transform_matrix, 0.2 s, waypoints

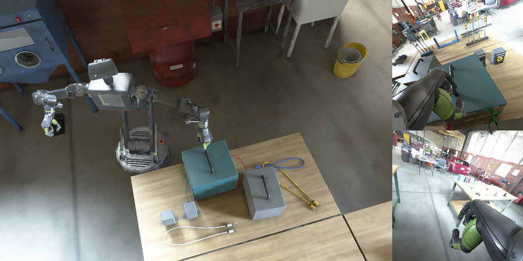R 402 -300 338, 34 24 -91, 91 -34 25, 16, tips 17 25 106, 17 68 107, 6 44 74, -10 40 66, -22 39 59. L 418 657 316, 15 -26 -95, -86 -51 1, 16, tips 17 -25 107, 17 -68 108, 6 -44 75, -10 -40 67, -21 -39 60. Base. Camera 1308 817 2040, -50 -10 -86, -9 99 -6
right matrix: 0.246 0.906 0.344 0.402 0.911 -0.337 0.237 -0.300 0.331 0.255 -0.909 0.338; gripper: 0.016; thumb: 0.017 0.025 0.106; index: 0.017 0.068 0.107; middle: 0.006 0.044 0.074; ring: -0.010 0.040 0.066; little: -0.022 0.039 0.059
left matrix: 0.485 -0.862 0.146 0.418 -0.822 -0.506 -0.260 0.657 0.298 0.006 -0.955 0.316; gripper: 0.016; thumb: 0.017 -0.025 0.107; index: 0.017 -0.068 0.108; middle: 0.006 -0.044 0.075; ring: -0.010 -0.040 0.067; little: -0.021 -0.039 0.060
base: 0.000 0.000 0.000

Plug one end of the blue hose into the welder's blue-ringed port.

right matrix: 0.246 0.906 0.344 0.403 0.911 -0.337 0.238 -0.300 0.332 0.255 -0.908 0.338; thumb: 0.017 0.025 0.107; index: 0.018 0.069 0.108; middle: 0.006 0.044 0.075; little: -0.021 0.039 0.059
left matrix: 0.427 -0.895 0.125 0.428 -0.859 -0.445 -0.254 0.665 0.283 0.002 -0.959 0.327; index: 0.017 -0.068 0.107; middle: 0.007 -0.044 0.076
